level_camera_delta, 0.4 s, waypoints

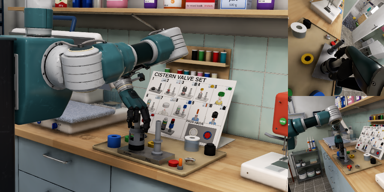R -9 362 1406, 0 100 1, 66 1 -75, 63, tips 15 8 125, 24 86 126, 7 86 125, -10 39 64, -21 39 59. Base. Camera 469, 1 17 99, 100 -4 0

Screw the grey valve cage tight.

R501499503500395498501t500500500i500500500m500500500r500501501l500500500 B500500500
